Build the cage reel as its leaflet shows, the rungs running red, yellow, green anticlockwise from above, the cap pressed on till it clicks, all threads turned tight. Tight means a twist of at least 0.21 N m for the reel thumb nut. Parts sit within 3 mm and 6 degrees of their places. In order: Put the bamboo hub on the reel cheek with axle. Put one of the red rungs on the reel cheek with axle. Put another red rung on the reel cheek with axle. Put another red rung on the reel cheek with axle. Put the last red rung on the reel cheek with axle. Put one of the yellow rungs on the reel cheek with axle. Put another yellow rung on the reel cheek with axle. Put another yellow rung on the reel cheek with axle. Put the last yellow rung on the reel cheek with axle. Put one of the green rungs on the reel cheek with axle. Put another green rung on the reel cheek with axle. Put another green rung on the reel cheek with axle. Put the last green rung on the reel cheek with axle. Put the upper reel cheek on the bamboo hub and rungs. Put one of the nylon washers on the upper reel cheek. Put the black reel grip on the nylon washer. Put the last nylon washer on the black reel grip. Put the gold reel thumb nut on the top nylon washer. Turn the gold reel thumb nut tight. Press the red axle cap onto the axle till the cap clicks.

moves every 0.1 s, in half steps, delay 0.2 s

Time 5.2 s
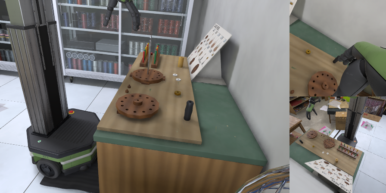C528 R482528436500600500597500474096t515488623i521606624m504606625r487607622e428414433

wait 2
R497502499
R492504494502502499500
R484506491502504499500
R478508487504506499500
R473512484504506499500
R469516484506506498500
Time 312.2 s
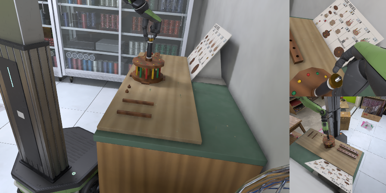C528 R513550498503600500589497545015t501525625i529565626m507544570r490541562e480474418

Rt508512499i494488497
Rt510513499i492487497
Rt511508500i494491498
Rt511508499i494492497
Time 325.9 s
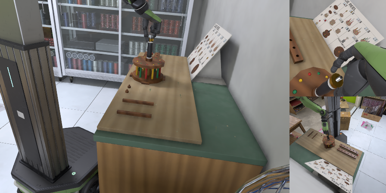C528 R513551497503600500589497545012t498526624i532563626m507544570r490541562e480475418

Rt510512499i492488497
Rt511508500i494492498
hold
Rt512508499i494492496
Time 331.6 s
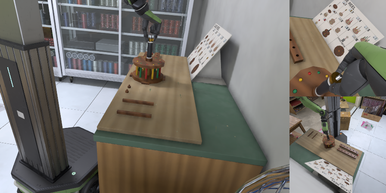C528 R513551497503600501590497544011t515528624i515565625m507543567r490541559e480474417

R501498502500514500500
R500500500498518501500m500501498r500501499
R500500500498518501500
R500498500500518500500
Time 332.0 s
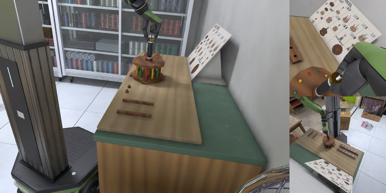C528 R513551497502600501593498536011t513528624i515565625m507544564r490542557e478478418

R500498500501518502500
R502500499501518502500
R499500498498518501500
R499500498498518501500t511542478m499501499r500501499
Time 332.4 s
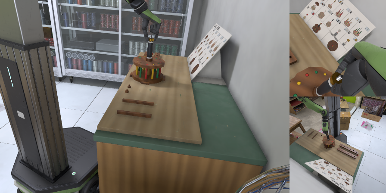C528 R513551497501600501597499523011t510529624i515565625m507544563r490542556e476482420

R499500498499518503500
R499500498501518502500t513542479
R499500498501518502500
R499500498499518503500t515543478i508460478
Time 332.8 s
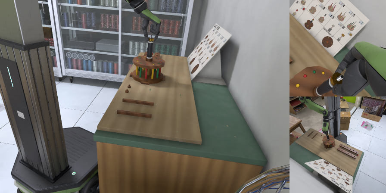C528 R513551497500600501599500511011t508529624i516565625m506545562r490543556e474486423

R499500498499520503500
R499500498499520503500
R499500498499518503500t517543478
R499500498501518502500
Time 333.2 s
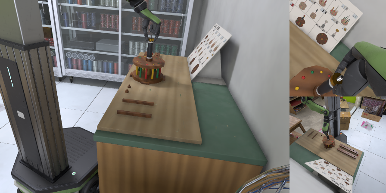C528 R513551497498600501600502497011t508528624i516564625m506545562r490543556e472489425

R497500499501520502500
R498500501501520502500
R498500501499518503500
Rt516544477i508461479
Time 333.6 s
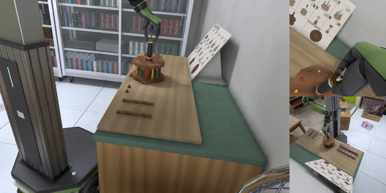C528 R513551497497600501599503486012t511528624i516564625m506545562r490543556e471491427

R497500499500504500500
hold
hold
Rt512533487i504471488
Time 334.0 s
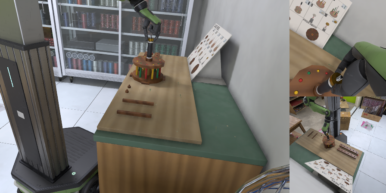C528 R513551497497600501598503480012t511528624i516564625m506545562r490543556e471493429

Rt504510498i501491498
Rt499499500i499501500
Rt499498500i499502500
Rt500498499i499503499
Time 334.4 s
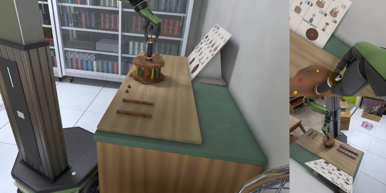C528 R513551497497600501598503480014t511526625i517565625m506545562r490543556e471493429

Rt500496499i499504499m500500501
Rt503492500i499509500m500499505r500498505
Rt503495500i499507500m500499506r500499505
Rt503498501i499502501m500500506r500499505
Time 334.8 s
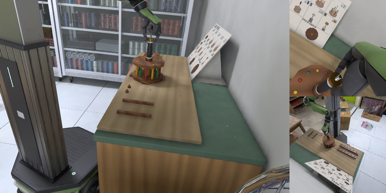C528 R513551496497600501598503480021t511522624i516571625m506545564r490543556e470493429

Rt502501500m500500506r500499505
Rm500500505r500499505
Rt501501500i500499500m500500502r500499504
Rt501501500m500500502
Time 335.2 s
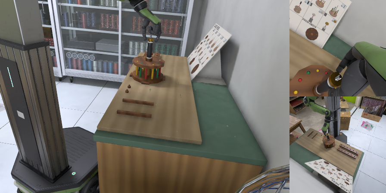C528 R513551497497600501598504480024t514520624i515573626m506544571r490541564e470493429

R500496500
R500480500499502496500
R498466501498502494500m500500501
R498458501498502494500
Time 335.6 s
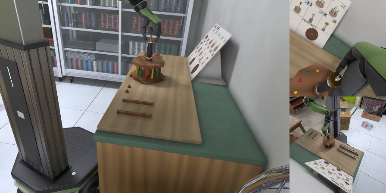C528 R513550497498600501598503479023t515520624i515573626m506544573r490541566e471493429

R505460502497500492500t500505500i500494500m500500501
R530474513497498492500
R557492522497492492500
R573522525498486494500t500504499i500495499
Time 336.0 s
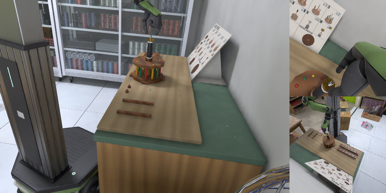C528 R516542497502600500598497479017t515524624i515569626m506544574r490541566e475490430

R576550522499480496500t500510498i501489497m500500498r500500498
R567566510499478498500t500501500i499500500m500500501r500500501
R554568498501476497500i500503501m500500501
R539556490502480499500
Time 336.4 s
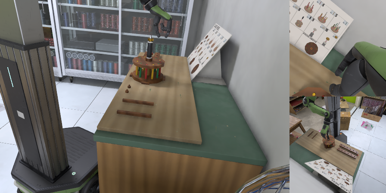C528 R531551502505600498600495492006t515531623i516561624m506544573r490541565e478492435

R524540489502486499500
R513518493
hold
hold
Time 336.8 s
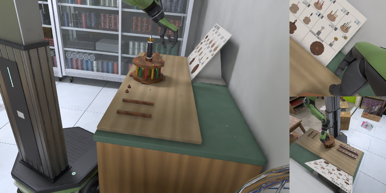C528 R537560500506600500600494503013t515527624i516567626m506544575r490541566e477493435

hold
B500500505
R500500500 B500500516
B500500531
R499500503 B500500546
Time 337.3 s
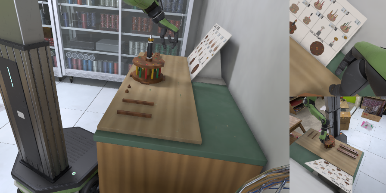C528 R537560501506600500600494503013t515527624i516567626m506544575r490541566e478492436

B500500558
R499500504 B500500567
B500500571
B500500572
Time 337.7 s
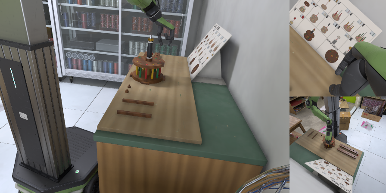C528 R532560523506600501598494518013t515527624i516567626m506544575r490541566e484493452

R498498501 B500500570
B500500564
B500500554
R501500497 B500500542
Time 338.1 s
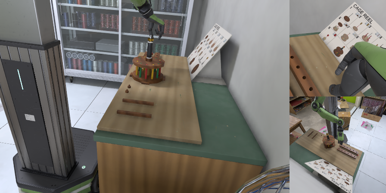C528 R520560552505600502592494538013t515527624i516567626m506544575r490541566e487493472

B500500528
B500500512
R501500496 B504500502
B511500499
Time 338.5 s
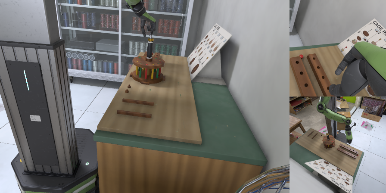C528 R511560566505600502587494548013t515527624i516567626m506544575r490541566e488493481

B521500499
B530500500
B538500500
B545500500
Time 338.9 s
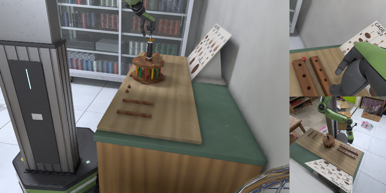C528 R511560571505600503587494548013t515527624i516567626m506544575r490541566e488492489

R501500502 B552500500
B558500501
B563500501
B566500501
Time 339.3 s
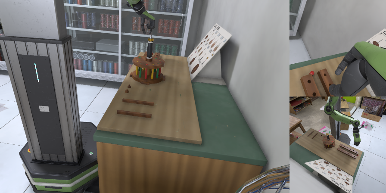C528 R512560592505600503587494548013t515527624i516567626m506544575r490541566e489492510

B569500501
B571500501
B571500501
B570500501
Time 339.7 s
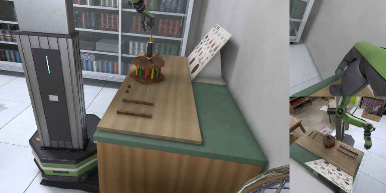C528 R512560622505600503587494548013t515527624i516567626m506544575r490541566e489492540

B568500501
B565500500
B560500500
B555500500
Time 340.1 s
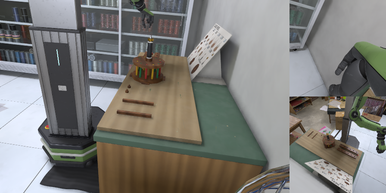C528 R513560652505600503587494549013t515527624i516567626m506544575r490541566e490492570

R499498498500500500500 B549500501
B542500501
B534500500
B525500500
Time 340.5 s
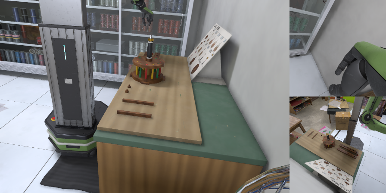C528 R513560675505600502587494549013t515527624i516567626m506544575r490541566e490492591

B516500500
B507500500
B502500493
B500500480
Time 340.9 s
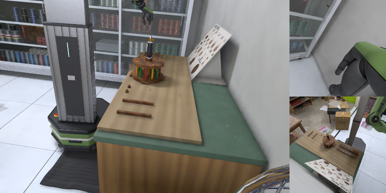C528 R513560685505600502587494549013t515527624i516567626m506544575r490541566e490492599

R501500496 B500500462
B500500448
R501500497 B500500438
B500500432
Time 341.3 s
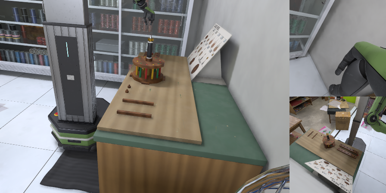C528 R519560675506600502591494542013t515527624i516567626m506544575r490541566e490492589

B500500430
B500500434
R500500500 B500500444
B500500457
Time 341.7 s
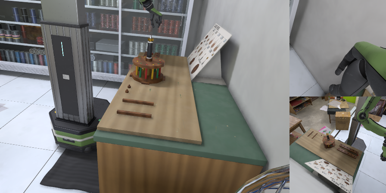C528 R533560647506600501597494523013t515527624i516567626m506544575r490541566e487492569

B500500472
R499498503 B500500488
R499498504
hold
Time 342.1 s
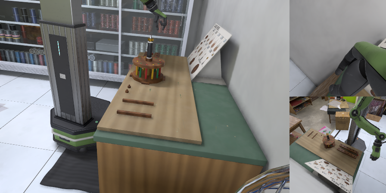C528 R537560631506600500599494512013t515527624i516567626m506544575r490541566e484492560

hold
hold
hold
R497504491501514502500
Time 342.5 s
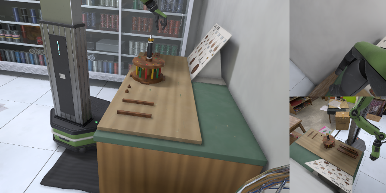C528 R537560631506600500599494512013t515527624i516567626m506544575r490541566e484492561

R495510480502528506500
R493514475500534506500
R491514476500534506500
R491514476501534504500
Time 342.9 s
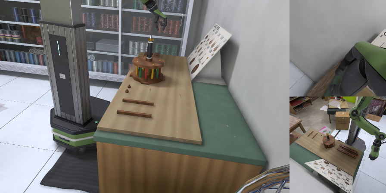C528 R537561629504600501600496499013t515527624i516567626m506544575r490541566e483494562

R491514476501534504500
R491514476501534504500
R491516476501534502500
R491516476499534503500
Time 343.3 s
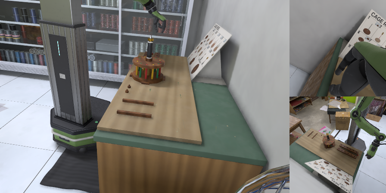C528 R534565623500600501596500473013t515527624i516567626m506544575r490541566e481496564

R489516476499534503500
R488518477500536500500
R489518476500534500500
R489520474500534500500
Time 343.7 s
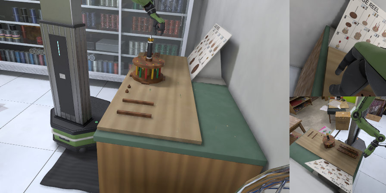C528 R532568618499600501586501450013t515527624i516567626m506544575r490541566e479499566

R487520475499534498500
R486522473497534499500
R484524474497534499500
R484526474497534497500
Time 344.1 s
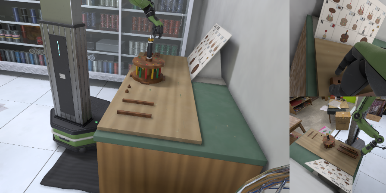C528 R530573613501600501571500429013t515527624i516567626m506544575r490541566e477501569

R484528474497534497500
R484532472497534497500
R484536472497534497500
R482540473497534497500
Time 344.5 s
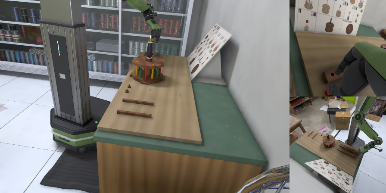C528 R526579607502600499550498414013t515527624i516567626m506544575r490541566e474504573

R482544473497532497500
R484544478497530497500
R488540485497524499500
R495524493497514499500
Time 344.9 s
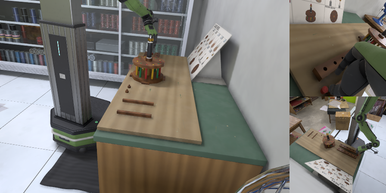C528 R522588601504600495528494404013t515527624i516567626m506544575r490541566e472506579

hold
hold
hold
hold
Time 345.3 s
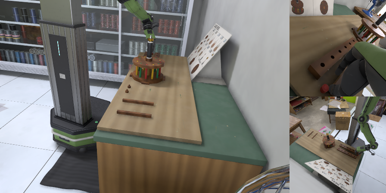C528 R521592600505600494519493402013t515527624i516567626m506544575r490541566e472507582

hold
R500500500
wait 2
R503502508502500499500
R506504517503502501500
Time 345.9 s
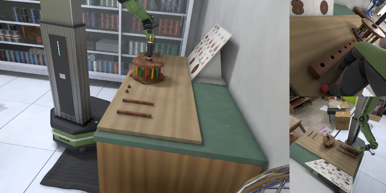C528 R521592600505600494519493402013t515527624i516567626m506544575r490541566e472507582

R505506520
R503512516503502501500
R503518509504500501500
R501522504504500501500
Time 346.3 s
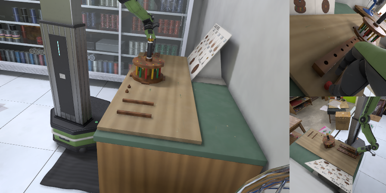C528 R523594603504600495518495402013t515527624i516567626m506544575r490541566e473507586

R500522500504500501500
R500518500
R500510500
R498504501
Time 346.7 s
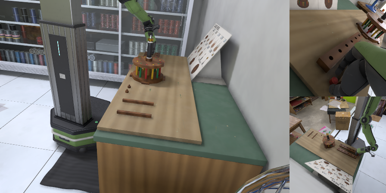C528 R523598603503600498518498402013t515527624i516567626m506544575r490541566e473507589

R498500501500500500500
Rt500504500i500495500
R500500500t500505500
Ri500494500
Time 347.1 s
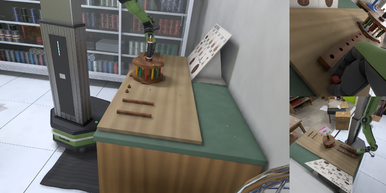C528 R523599604503600499518498402012t515527624i516566626m506544575r490541566e473507589

Rt500504500i500494500
Rt500503500i501494500
Rt500499500i500498499
Rt500504499i501494498m500500499r500500499
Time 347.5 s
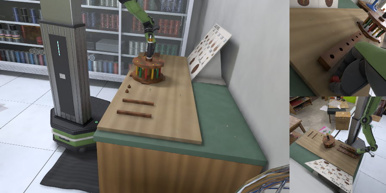C528 R523599604503600499518498402005t515532624i516560626m506544575r490541566e473507589

Rt501509497i501491496m500500497r500500497
Ri501492497
Rt501510498m500500497r500500497
Rt501509498m500500497r500500497
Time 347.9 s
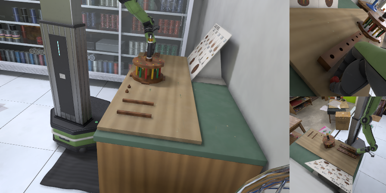C528 R523599604503600499518498402004t515532624i516558625m506544572r490541564e473507589

Rm500500497r500500497
Ri501492498m500500497r500500497
R500498500
R500488500500496500500m500500497r500501497
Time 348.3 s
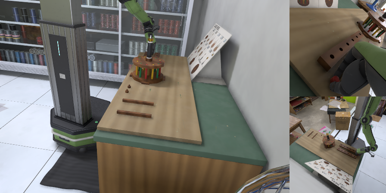C528 R523599604503600499518498402004t515532624i516558625m506544569r490541561e473507589

R500476500500490500500
R499470498500488500500
R500466500499488498500m500500497r500501498
R507448513500484500500
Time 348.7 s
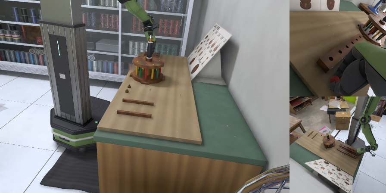C528 R523595604503600498524498403004t515532624i516558626m506544566r490542558e472507584

R514428527498478501500
R520414539498472501500m500501498r500501499
R525408546500470500500
R527408552500468500500
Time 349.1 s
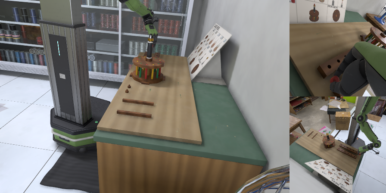C528 R525580608504600498538497408004t515532624i516558626m507545564r490543556e474505577

R530410553498468501500
R533410556498470501500
R532410559499470498500
R532412559499470498500
